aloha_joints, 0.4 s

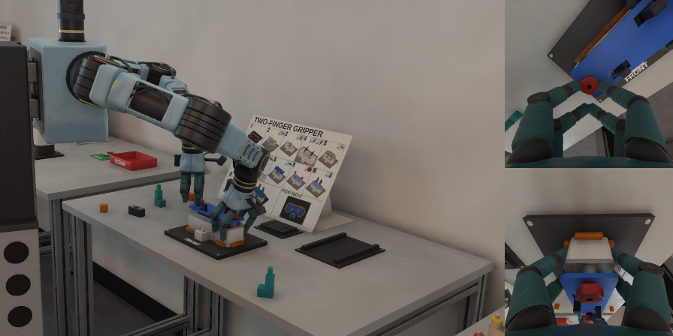R joints 70 59 -98 104 -88 59 23, 407 -190 869, -10 33 -94, -95 -30 0, 52, tips 19 -33 131, 19 35 131, -19 35 131, -19 -33 131. L joints 80 7 -103 99 -102 78 -23, 351 -55 916, 0 0 -100, -45 -89 0, 19, tips 19 18 130, 19 -17 130, -19 -5 126, -19 5 126. Torso joints 769. Base. Camera -195 -1597 1422, 41 88 -25, 91 -42 4
[1.399, 0.127, -1.793, 1.724, -1.783, 1.361, -0.400, 0.17, 0.019, 0.018, 0.130, 0.019, -0.017, 0.130, -0.019, -0.005, 0.126, -0.019, 0.005, 0.126, 1.218, 1.021, -1.717, 1.812, -1.532, 1.024, 0.402, 0.46, 0.019, -0.033, 0.131, 0.019, 0.035, 0.131, -0.019, 0.035, 0.131, -0.019, -0.033, 0.131, 0.769, 0.000, 0.000, 0.000]

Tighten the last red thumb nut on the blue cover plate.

[1.459, 0.147, -1.841, 1.706, -1.728, 1.306, -1.531, 0.03, 0.019, -0.009, 0.116, 0.019, 0.022, 0.105, -0.019, 0.021, 0.107, -0.019, -0.021, 0.107, 1.218, 1.022, -1.717, 1.814, -1.532, 1.023, 0.403, 0.33, 0.019, -0.013, 0.126, 0.018, 0.003, 0.122, -0.020, 0.004, 0.122, -0.020, -0.003, 0.122, 0.769, 0.000, 0.000, 0.000]
